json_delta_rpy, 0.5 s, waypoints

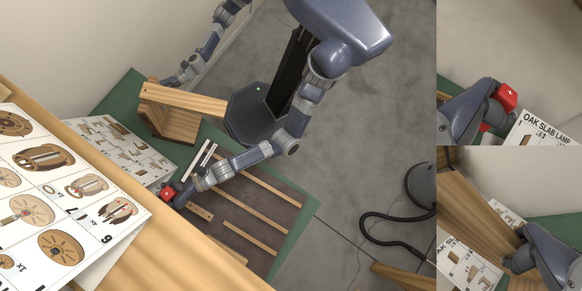R 599 -64 1008, 66 71 -24, 73 -68 0, 22, tips 15 27 124, 21 64 125, 4 64 125, -12 64 122, -28 64 109. L 743 277 1123, 74 -63 -24, -65 -76 -1, 10, tips 15 -27 123, 21 -59 123, 5 -46 121, -12 -52 121, -27 -69 108. Base. Camera 594 440 2103, -11 -21 -97, -87 49 0

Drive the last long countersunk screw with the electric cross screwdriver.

{"right": {"position": {"x": -0.1, "y": -0.5, "z": 0.2}, "rotation": {"roll": 0.1, "pitch": 0.2, "yaw": -0.2}, "grip": 0.07, "thumb": {"thumb_x": 4.8, "thumb_y": 33.2, "thumb_z": -13.1}, "index": {"index_x": -0.7, "index_y": -17.8, "index_z": -6.3}, "middle": {"middle_x": 0.3, "middle_y": -8.9, "middle_z": -3.3}, "ring": {"ring_x": 0.4, "ring_y": -5.0, "ring_z": -1.7}, "little": {"little_x": 0.2, "little_y": -1.3, "little_z": -0.2}}, "left": {"position": {"x": -0.1, "y": -0.4, "z": 21.6}, "rotation": {"roll": 0.2, "pitch": 0.2, "yaw": -0.1}, "grip": 0.00, "thumb": {"thumb_x": 0.0, "thumb_y": -23.0, "thumb_z": -6.0}, "index": {"index_x": -0.8, "index_y": 7.2, "index_z": -2.0}, "middle": {"middle_x": 0.1, "middle_y": 1.1, "middle_z": 0.2}, "ring": {"ring_x": 0.5, "ring_y": 3.1, "ring_z": -1.0}, "little": {"little_x": 0.5, "little_y": 2.7, "little_z": -0.2}}, "base": {"forward": 0.1, "left": 0.0, "turn_left": 0.0}}
